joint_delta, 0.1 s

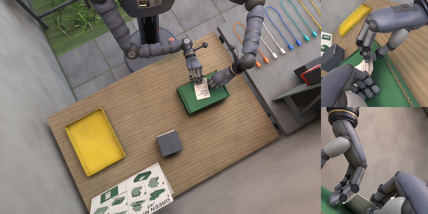R joints 39 -11 -87 79 -59 -85 89, 511 194 113, 86 5 -50, 50 3 87, 0, tips 15 42 123, 20 52 124, 4 52 125, -12 49 120, -27 50 110. L joints 58 62 -62 90 107 -67 -58, 522 285 93, 1 -1 -100, -24 97 -1, 34, tips 15 -23 124, 21 -71 125, 4 -71 125, -12 -72 121, -27 -73 109. Torso joints 674. Base. Camera 775 -76 1174, -15 3 -99, 20 98 0

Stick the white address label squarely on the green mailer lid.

R504499505501504503494501t502518492i500489495m500494496r500500500l500501500 L488501499493508507488509t503508501i500500500m500500500l500500500
